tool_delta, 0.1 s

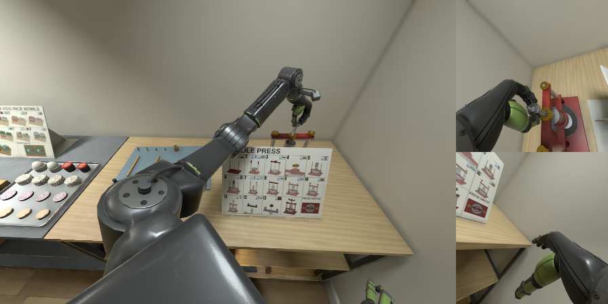R 353 576 27, 46 81 36, 64 -58 50, 96, tips 15 -12 123, 21 106 124, 4 106 125, -13 107 122, -28 104 102. L 306 360 584, -1 100 1, -88 -1 -48, 22, tips 17 -29 124, 23 -65 125, 6 -67 125, -10 -40 62, -21 -40 56. Base. Head 51 43. Camera 647, 0 68 74, 100 0 0

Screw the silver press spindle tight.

R500500500500500500500t500500500i500500500r500500500 L499499499501500526503t500502500i500497500m500498500r500500501l500500501 B500500500 E499500
